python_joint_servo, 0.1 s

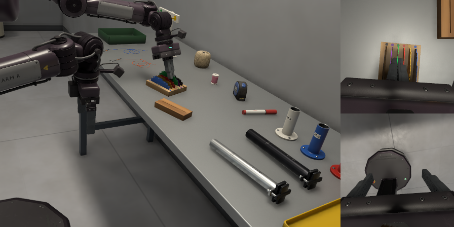R joints -27 11 -22 129 -2 -100 27, 281 -124 31, 0 0 -100, 0 -100 0, 110. L joints 48 4 -4 39 -68 -58 -1, 653 98 53, 15 -39 -91, -93 -37 0, 1. Torso joints 770. Camera 113 -903 488, 43 77 -46, 90 -42 13
right.servo_j([-0.464, 0.198, -0.387, 2.246, -0.038, -1.744, 0.470])
right.gripper.move(0.110)
left.servo_j([0.840, 0.072, -0.076, 0.687, -1.191, -1.020, -0.010])
left.gripper.move(0.001)
torso.move(0.770)

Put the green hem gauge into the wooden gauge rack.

left.servo_j([0.840, 0.072, -0.079, 0.683, -1.183, -1.015, -0.016])
left.gripper.move(0.000)
